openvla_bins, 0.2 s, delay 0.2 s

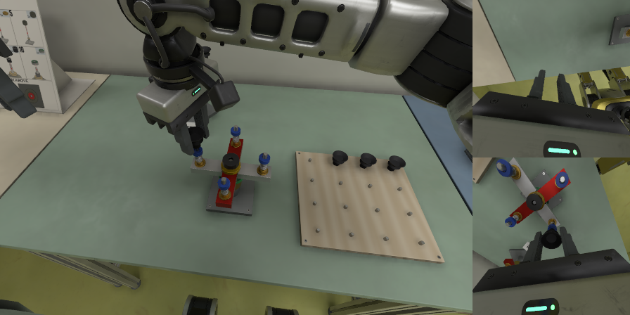R -71 -32 375, 2 60 80, -51 69 -51, 34. L -313 -76 309, 0 63 78, 87 38 -30, 25. Base. Camera 1244, 0 -63 -78

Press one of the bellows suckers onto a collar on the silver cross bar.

128 131 131 128 128 128 55 128 128 128 128 128 128 57 128 128 128
